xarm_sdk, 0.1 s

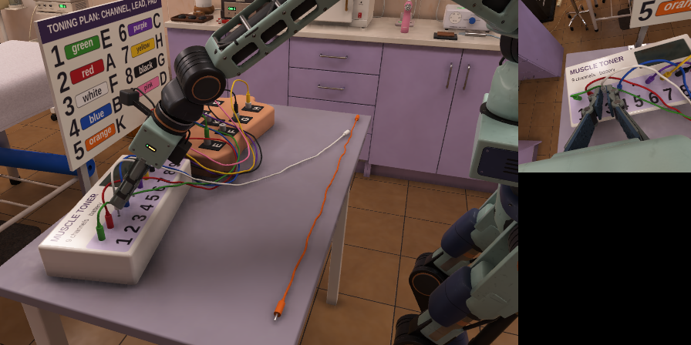R 658 460 118, 55 17 -82, 30 -95 0, 10. Base. Camera 133 965 549, 38 -78 -49, -90 -44 -1
arm.set_servo_cartesian([657.7, 460.3, 117.6, 180.0, -35.0, 17.6])
arm.set_gripper_position(65)
base.move(0.0, 0.0, 0.0)

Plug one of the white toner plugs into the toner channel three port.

arm.set_servo_cartesian([658.6, 460.7, 113.6, 180.0, -34.8, 17.6])
arm.set_gripper_position(0)
base.move(-0.1, 0.1, 0.0)
